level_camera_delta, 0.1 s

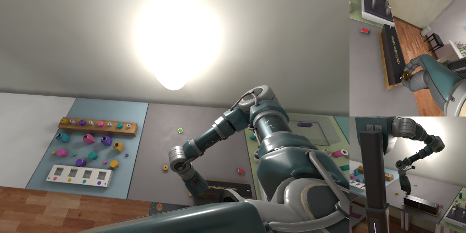R 98 719 79, 0 100 0, 71 0 -70, 20, tips 16 30 124, 23 66 125, 6 65 125, -10 43 56, -22 41 51. Base. Camera 822, 0 85 52, 100 0 0

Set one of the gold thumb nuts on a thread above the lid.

R500503500500500500486t500511497i499494499m501495498r500499500l501499501
